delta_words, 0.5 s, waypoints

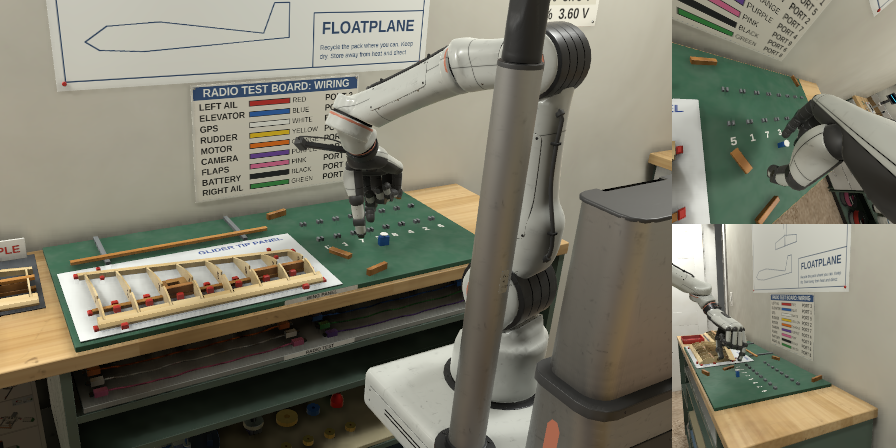R 88 584 1374, 10 99 -4, 29 1 96, 40, tips 21 25 177, 22 109 178, 9 62 105, -14 57 94, -30 55 84. Camera 669, 2 40 92, 100 -4 0

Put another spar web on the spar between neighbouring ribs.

R left 24 down 2 near 11 tipnear 1 ccw 27 tipright 19 open 1t500500500i500500500m500500500r500500500l501500500
